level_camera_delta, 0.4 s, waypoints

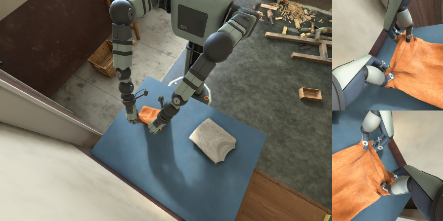R -195 804 281, 7 100 2, -4 3 -100, 3, tips 16 38 103, 17 54 106, 3 52 106, -10 46 102. L -93 798 229, -2 100 8, 80 -4 59, 2, tips 14 -34 103, 17 -48 106, 2 -47 105, -10 -42 103. Base. Camera 1748, -4 93 37, 100 5 0

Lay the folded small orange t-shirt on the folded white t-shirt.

R501464503496499503497t499512495i500487496m501494497r500500500 L501464502494499501498t505467479i499523488m502512494r500501499
